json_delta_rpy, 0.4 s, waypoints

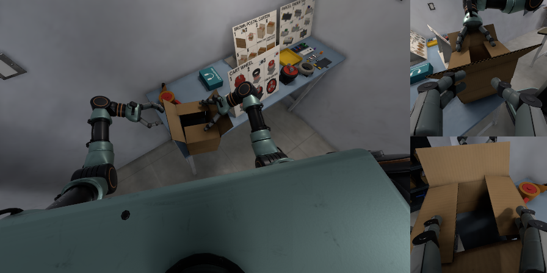R 515 -87 208, 8 77 -64, 100 -7 4, 126, tips 0 -76 146, 12 74 146, -12 75 146. L 533 127 235, -9 -91 -41, -97 18 -18, 44, tips 0 31 145, 12 -31 147, -12 -30 147. Base. Camera 112 -11 814, 42 -8 -90, -19 -98 0

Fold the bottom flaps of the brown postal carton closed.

{"right": {"position": {"x": -3.2, "y": -1.4, "z": -11.3}, "rotation": {"roll": -0.8, "pitch": -0.9, "yaw": 0.7}, "grip": 0.94, "thumb": {"thumb_x": 0.0, "thumb_y": 3.9, "thumb_z": 1.9}, "index": {"index_x": 0.0, "index_y": -0.3, "index_z": -0.2}, "middle": {"middle_x": 0.0, "middle_y": -8.1, "middle_z": 3.0}}, "left": {"position": {"x": 2.3, "y": -0.9, "z": 0.0}, "rotation": {"roll": 0.1, "pitch": 0.1, "yaw": 0.0}, "thumb": {"thumb_x": 0.0, "thumb_y": 0.0, "thumb_z": 0.3}, "index": {"index_x": 0.0, "index_y": 0.6, "index_z": -0.4}, "middle": {"middle_x": 0.0, "middle_y": 0.3, "middle_z": 0.2}}, "base": {"forward": 0.1, "left": -0.4, "turn_left": 0.0}}
